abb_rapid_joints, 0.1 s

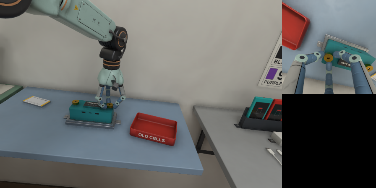R joints 27 39 66 5 67 -106, 535 -276 933, 0 0 -100, 22 98 0, 27, tips 0 -23 146, 18 11 146, -19 11 146. Torso joints 221. Camera -53 -348 1275, 90 -7 -44, -2 -99 12
MoveAbsJ [27.0,38.9,65.9,5.1,66.7,-105.9], vmax, fine, tool0;
g_MoveTo 27.5;
Set_thumb [0.0,-22.7,146.3];
Set_index [17.9,11.2,145.8];
Set_middle [-18.5,10.7,146.1];
Set_torso [221.5];

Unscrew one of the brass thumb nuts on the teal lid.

MoveAbsJ [27.1,38.9,65.8,5.2,66.6,-76.3], vmax, fine, tool0;
g_MoveTo 30.6;
Set_thumb [0.0,-23.7,146.3];
Set_index [19.9,12.2,145.8];
Set_middle [-20.2,11.4,146.1];
